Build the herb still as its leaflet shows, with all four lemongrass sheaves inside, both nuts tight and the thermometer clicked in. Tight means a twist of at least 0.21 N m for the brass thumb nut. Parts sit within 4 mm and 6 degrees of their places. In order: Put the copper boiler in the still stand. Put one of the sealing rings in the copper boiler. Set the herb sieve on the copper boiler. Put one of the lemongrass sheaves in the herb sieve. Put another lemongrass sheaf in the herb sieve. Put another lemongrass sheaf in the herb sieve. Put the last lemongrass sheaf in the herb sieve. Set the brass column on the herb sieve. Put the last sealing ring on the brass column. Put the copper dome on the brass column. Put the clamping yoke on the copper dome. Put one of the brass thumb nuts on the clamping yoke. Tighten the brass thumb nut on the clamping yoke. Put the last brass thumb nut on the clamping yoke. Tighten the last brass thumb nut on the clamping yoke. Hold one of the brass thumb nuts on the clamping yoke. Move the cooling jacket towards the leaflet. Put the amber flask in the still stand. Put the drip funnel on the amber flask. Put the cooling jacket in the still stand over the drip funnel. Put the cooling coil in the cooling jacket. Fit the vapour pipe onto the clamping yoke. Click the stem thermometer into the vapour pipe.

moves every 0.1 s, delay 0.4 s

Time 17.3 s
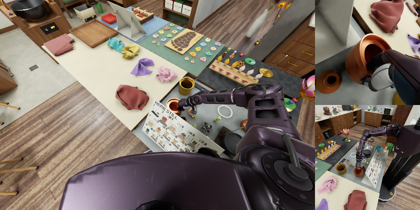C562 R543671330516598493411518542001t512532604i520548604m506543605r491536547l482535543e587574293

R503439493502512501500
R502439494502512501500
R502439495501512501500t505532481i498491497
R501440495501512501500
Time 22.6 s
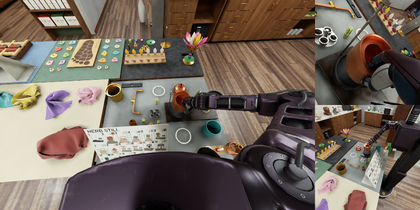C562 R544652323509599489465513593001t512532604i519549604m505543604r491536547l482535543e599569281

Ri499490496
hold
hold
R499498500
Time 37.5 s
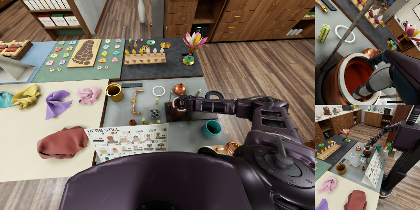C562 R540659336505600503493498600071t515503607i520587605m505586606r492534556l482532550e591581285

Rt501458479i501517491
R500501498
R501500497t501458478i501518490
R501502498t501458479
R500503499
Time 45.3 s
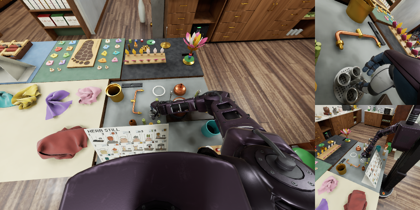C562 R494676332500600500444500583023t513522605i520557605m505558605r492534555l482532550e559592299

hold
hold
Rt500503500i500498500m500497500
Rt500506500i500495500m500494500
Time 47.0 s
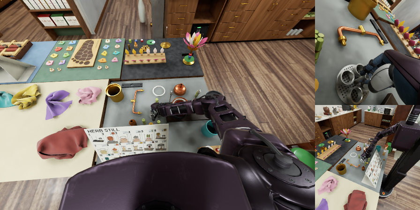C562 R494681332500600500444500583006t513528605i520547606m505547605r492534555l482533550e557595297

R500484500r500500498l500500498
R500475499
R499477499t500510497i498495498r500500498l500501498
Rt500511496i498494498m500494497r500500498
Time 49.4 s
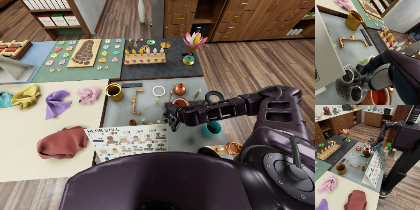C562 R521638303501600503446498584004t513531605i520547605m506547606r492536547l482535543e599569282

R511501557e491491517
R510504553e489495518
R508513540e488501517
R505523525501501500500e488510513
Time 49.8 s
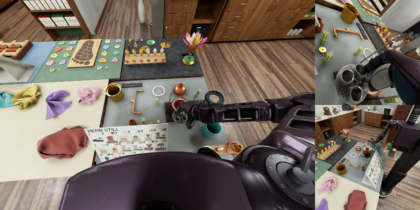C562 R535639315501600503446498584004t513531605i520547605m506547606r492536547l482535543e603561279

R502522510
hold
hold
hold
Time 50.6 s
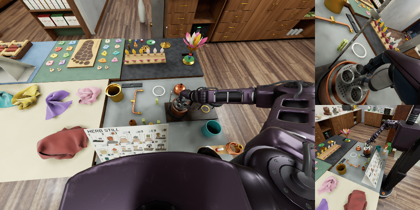C562 R540647336502600504447498585004t513531605i520547605m506547606r492536547l482535543e597563287

R498504499502503500500
R498507499502503500500
R499508499
R499509499
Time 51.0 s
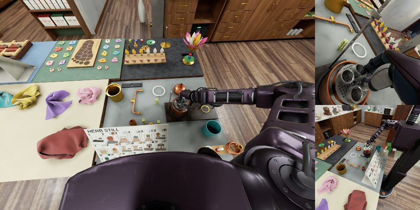C562 R540648336502600504447498585004t513531605i520547605m506547606r492536547l482535543e597564287

R499508499
R499508499
R499507500
R499504499
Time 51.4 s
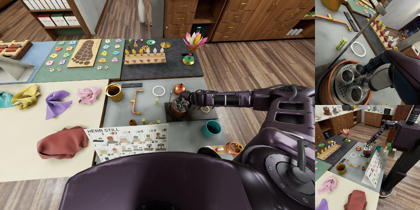C562 R539651336502600506450496587004t513531605i520547605m506547606r492536547l482535543e597567286

Rt502512496m499493496
hold
hold
Rt501508498i499496499m500496498
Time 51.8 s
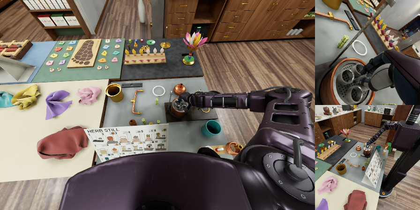C562 R539654336502600506450496587004t513530605i520547605m506546606r492536547l482535543e596570286

Rt500502500i500499500m500499500
Rt500498500i500502500m500502500
Rt500497500i500504500m500503500
Rt500494500i500506500m500508500r500500501l500500501
Rt500491500i500509500m500512500r500500503
Rt500494500i499507500m500509500r500499503l500498505
Ri499504500m500503500r500499505l500499503
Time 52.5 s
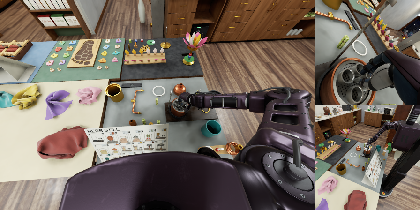C562 R539654336502600506450496587008t513528605i521550606m505548605r492536547l482535543e596570286

hold
Rr500499504l500500501
hold
Rl500500501
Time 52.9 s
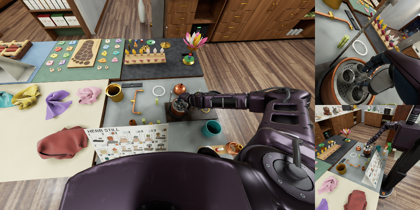C562 R539654336502600506450496587025t513521605i520558606m505559605r492535550l482533546e596570286

Rl501499502
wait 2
R498477503500501500500t500493500i500507500m500507500l500500501
R494456508500503499500
R485455520500505498500e495472516
R476466532500507498500e479480529
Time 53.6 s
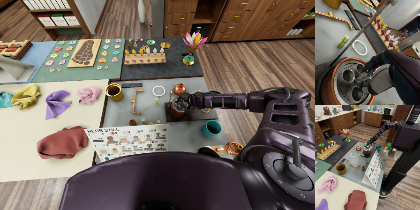C562 R539654336502600506450496587025t513521605i520558606m505558605r492534555l482532549e596570286

R470478542500508497500
R466485546500508497500
R462488543500508497500
R458489535500508498500
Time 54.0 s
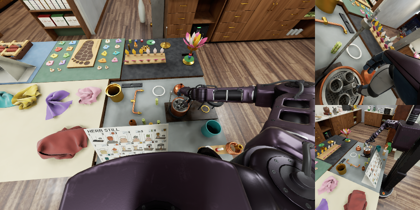C562 R535639342503600506455496589038t513514605i520565606m505564606r492534555l482532550e593560293

R452489517500508498500e454499525
R448492499501508497500e455502520
R450503483501508497500e459509514
R457517475501508497500e461519509
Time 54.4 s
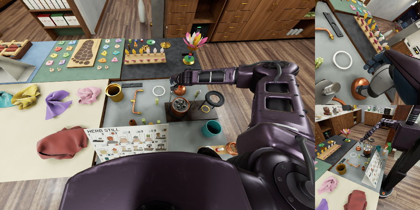C562 R524634358507600505464498593038t513514605i520565606m505565606r492534555l482532550e580559303

R471534480501508498500e467528503
R483548488500508498500e469535498
R492555494500508498500e472537493
R497553497500507497500e475535490
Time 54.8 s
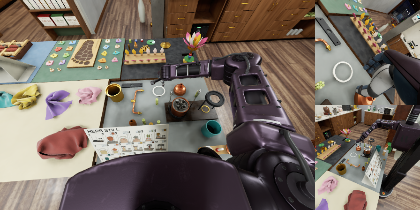C562 R504632360511599503475499597038t513514605i520565606m505565606r492534555l482532550e562560312

R500547499500505498500e478531490
R501538499501503499500e484525490
R501522499
R501508499501501500500
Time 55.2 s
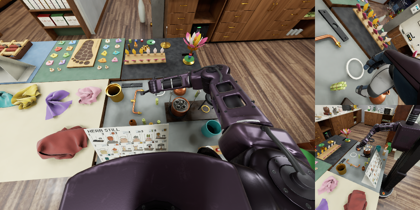C562 R496650354515599502487500599039t513514605i520565606m505565606r492534555l482532550e549573311

hold
R500499499500500500500
hold
R499500499
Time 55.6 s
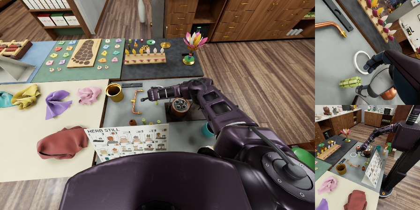C562 R496666354517599501493500600039t513514605i520565606m505565606r492534555l482532550e542584307

R500507500
R502514500
R503516499
R502514499
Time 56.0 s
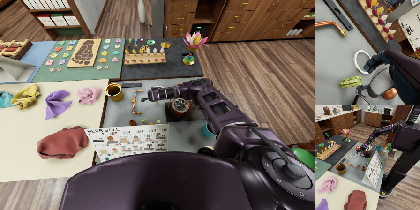C562 R496666354517599501493500600039t513514605i520565606m505565606r492534555l482532550e542584307

R501511499
R500507499
R500503499
hold
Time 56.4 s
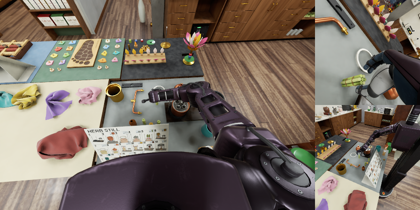C562 R497671354517599501493500600039t513514605i520565606m505565606r492534555l482532550e540588305

hold
hold
hold
hold
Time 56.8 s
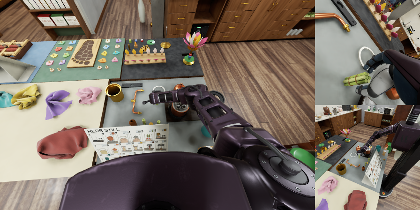C562 R498674354517599501493500600039t513514605i520565606m505565606r492534555l482532550e539589304

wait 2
Rt500507500i500494500m500494500
hold
Rt500507500i500494500m500494500
Rt500506500i500494500m500494500
Rt500505500i500494500m500494500
Rt500505500i500494500m500494500
Rt500502499i500498499m500499499
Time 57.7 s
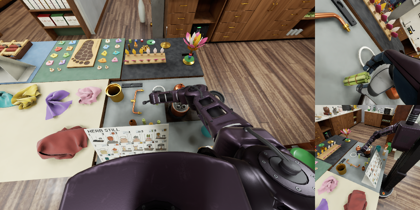C562 R498674354517599501493500600029t513519605i520561606m505560606r492534555l482532550e539589304

Rt500508498i500497499m500498499l500500499
Rt501513496i499495498m500496498r500500498l501500498
Rt501514496i499494498m500494498
R499497499i499493498r500500497l501500498
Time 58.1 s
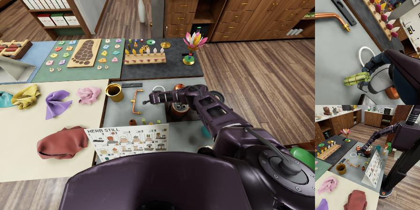C562 R498674354517599501493500600020t513522605i520554606m505554606r492534555l482532550e539589304

R499493499m500493497l501500498
R499486499r500500498l500500498
R499476499r500500498l500500498e509483510
R500476499
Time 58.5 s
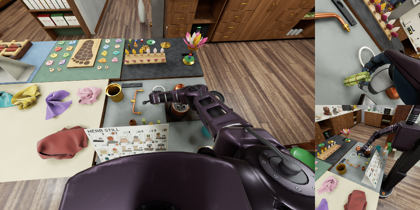C562 R498674354517599501493500600018t513524604i520555605m505555606r492534554l483532548e539589304

Rt502513496m499494498r500500498l500500498
hold
R499499499
Rr499501499l500501499
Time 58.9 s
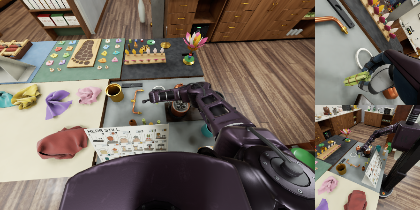C562 R498669354517599501493500600018t513524605i520554605m506554605r492533551l483533546e542585307

hold
R500487500500498500500
R501465501500494500500r500501499l500501499
R504449504500490500500
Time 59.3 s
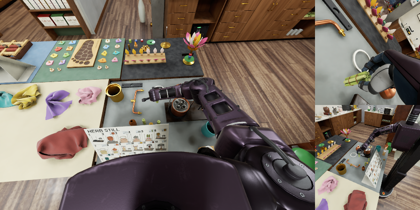C562 R498665354517599501493500600017t513525604i520555605m505554605r492533549l482533544e543583308

R510447508499489500500e528460510
R520454516499488501500
R530467525499488501500
R539478521500489501500i498492498r500501499l500501500
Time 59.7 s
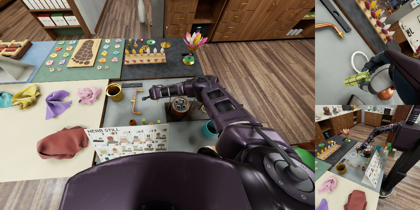C562 R498656355517599502487500599017t513525604i520555605m505554605r492535548l482534543e550575310

R546484506500489501500e543480488
R545487484500489501500e548481482
R538488466499489501500
R531490456499489500500
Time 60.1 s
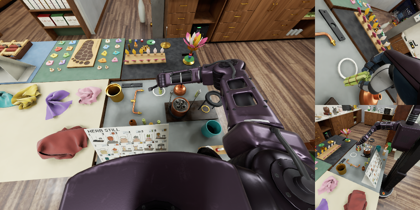C562 R506641361515599504473501596017t513525604i520555605m505554605r492535548l482534543e560564312

R527492453500489500500
R521501460500491501500
R514515473499493501500
R507520485
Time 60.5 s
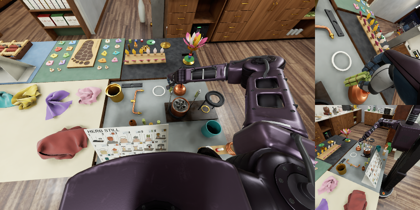C562 R525635355513599506456500590017t513525604i520555606m505554605r492536547l482535543e583556301

R502512494499498499500
R499503499
R498500500500500500500
R499500499
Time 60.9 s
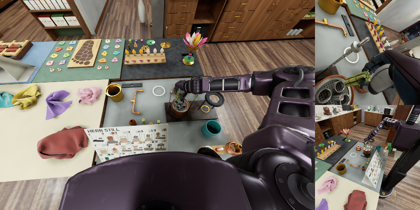C562 R533637341511599508445500584017t513525604i520555606m505554605r492536547l482535543e593559293

hold
R500501499500500501500
R500505500500500502500
R500507500500500503500
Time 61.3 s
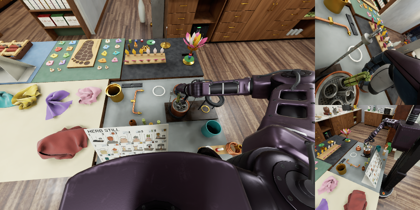C562 R534639340511599507444500583017t513525604i520555606m505554605r492536547l482535543e593559293

R500508500
R499508500
R498508500
R499509499e496504503
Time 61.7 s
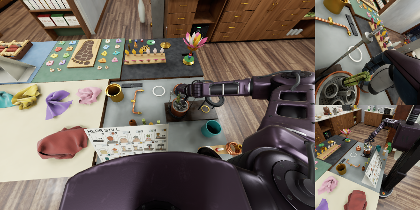C562 R534641341509599507445499583017t513525604i520555606m505554605r492536547l482535543e593560292

R500509500
R499506500
hold
R499501499
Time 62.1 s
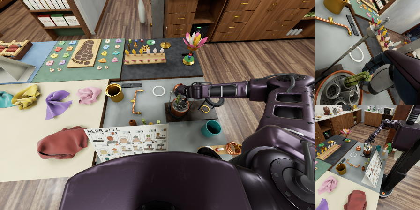C562 R534644341508599507444498583017t513525604i520555606m505554605r492536547l482535543e592563293

hold
hold
Rt501506499i500496499m500497499
Rt500501500i500500501m500499500
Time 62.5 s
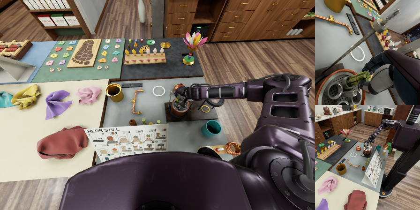C562 R534646341508599507444498583017t513525604i520555606m505554605r492536547l482535543e592563293

Rt500498500i500502500m500502500
Rt500496500i499504500m500505500
Ri500504499m500505500
Ri500504500
Ri500502500r500498502l500500502
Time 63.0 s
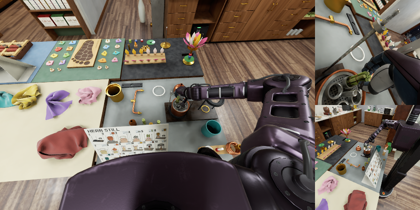C562 R534646341508599508444498583019t513523605i520555606m505554605r492536547l482535543e592563293

Rt500499500r500498505l500498504
Rr500499504l501497504
Rl501499504
Rr500500502
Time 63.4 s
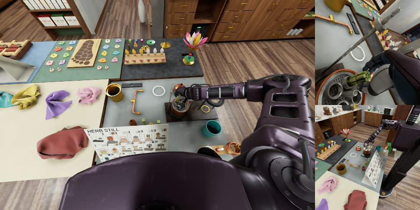C562 R534646341508599507444498583027t513520605i520560606m505559605r492536547l482535543e592563293

Rl500500502
Rr500500502
R499488499500498500500t500495500i500504500m500505500r500500502l500500501
R499467499500495500500l500500501
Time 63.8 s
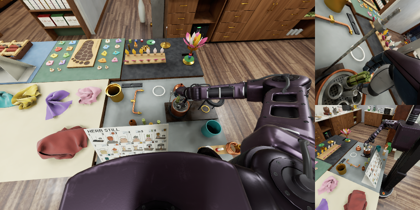C562 R534646341508599507444498583028t512519605i519560606m505560605r492534552l482533548e592563293

R499453499500489499500r500500502
R497450500501484499500e509464495
R492454502501481499500
R486458505500480500500e499472501
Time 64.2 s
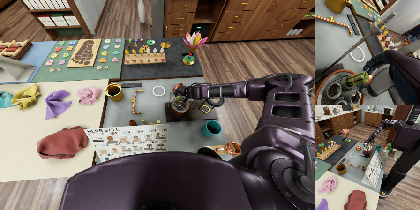C562 R534641341508599508442498581035t512516605i519563606m505563605r492534554l482533550e593559292

R476468509500480500500e492481508
R466483512501480500500e480493519
R459498512501479499500e473504525
R457509509501479499500e469511526
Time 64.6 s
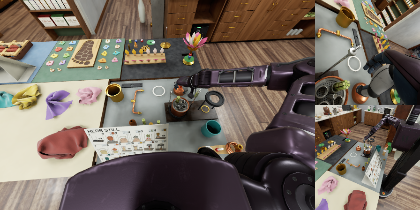C562 R532624342507599511425498567037t512514605i519564606m505565605r492534556l482533550e595548292

R459516503501480500500
R461519494501480500500
R463520485501480500500
R465521477501479500500
